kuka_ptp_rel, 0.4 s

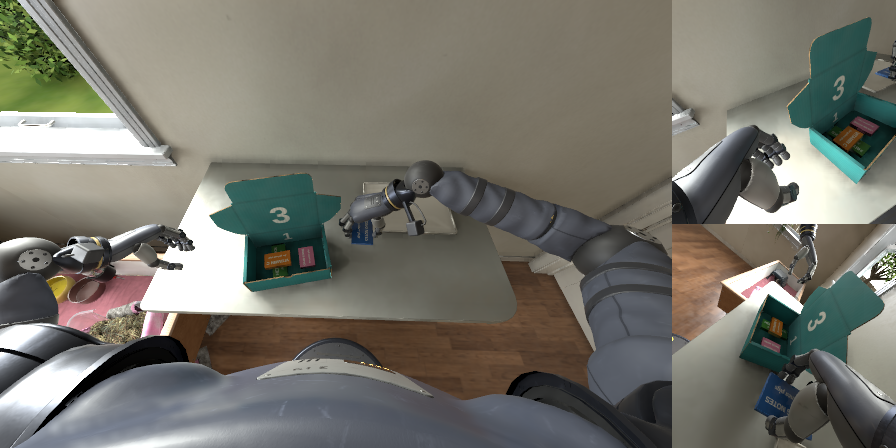R joints 62 39 -77 108 84 -58 -28, 439 -37 968, 0 -1 -100, 1 100 -1, 53, tips 15 11 124, 23 78 125, 6 79 125, -10 42 56, -22 42 51. L joints -31 34 47 126 77 -81 -1, 323 391 994, -2 -40 -92, -100 4 0, 34, tips 15 -22 124, 21 -71 126, 4 -71 125, -12 -72 122, -27 -74 109. Torso joints 784. Base. Head 5 56. Camera 120 5 1483, 55 5 -83, 8 -100 0

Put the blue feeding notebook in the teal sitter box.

R: PTP_REL {A1 1.55, A2 -13.90, A3 -1.73, A4 -4.02, A5 0.66, A6 -3.99, A7 -3.18}
R: GRIP(37.8)
L: PTP_REL {A1 -0.03, A2 -0.02, A3 0.02, A4 0.13, A5 -0.04, A6 -0.01, A7 0.08}
